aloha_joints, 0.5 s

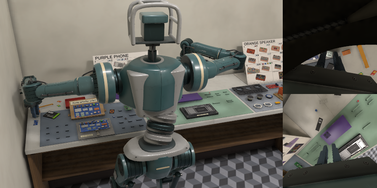R joints 79 71 -75 114 -91 95 -108, 401 -328 160, 1 1 -100, -49 -87 -1, 15. L joints 59 70 -72 67 85 -76 57, 444 556 13, -1 1 -100, 87 -49 -1, 23. Torso joints 387. Base. Camera -1133 383 953, 84 -24 -48, -27 -96 1
[1.029, 1.224, -1.265, 1.168, 1.481, -1.319, 0.993, 0.21, 1.376, 1.247, -1.312, 1.997, -1.597, 1.654, -1.884, 0.13, 0.387, 0.000, 0.000, 0.000]

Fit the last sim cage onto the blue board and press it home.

[1.022, 1.218, -1.265, 1.160, 1.480, -1.311, 0.990, 0.21, 1.377, 1.247, -1.312, 1.997, -1.597, 1.654, -1.884, 0.13, 0.387, 0.000, 0.000, 0.000]
